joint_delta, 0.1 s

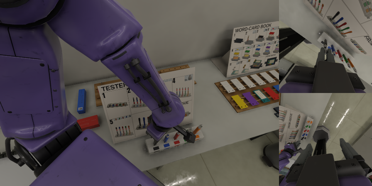R joints 170 39 42 112 -1 -108 80, 380 -188 416, 0 0 -100, 0 -100 0, 94. L joints 165 -2 37 140 -9 -32 140, 288 86 159, 0 0 -100, 99 -15 0, 11. Torso joints 764. Base. Head 36 54. Camera 109 43 671, 48 35 -81, 59 -81 0

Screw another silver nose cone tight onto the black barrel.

L490490496501492524494489 B500500500 E499500
